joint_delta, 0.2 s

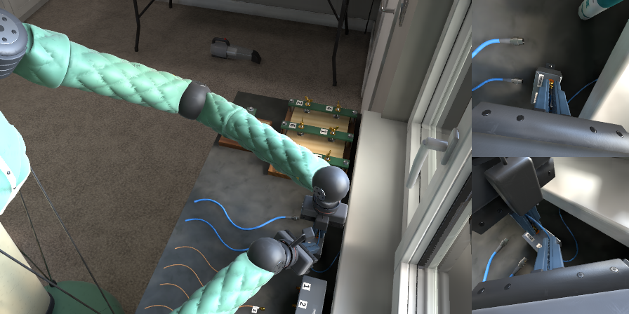R joints 48 11 -66 81 -141 41 9, 870 232 903, 48 64 -60, 80 -60 0, 1. L joints 47 34 -48 81 -127 97 122, 876 290 897, 0 0 -100, 100 0 0, 7. Torso joints 829. Camera 857 -421 1931, -20 65 -73, 96 29 0

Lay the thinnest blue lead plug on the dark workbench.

R500500500500500500500501 L483485538501475522658493
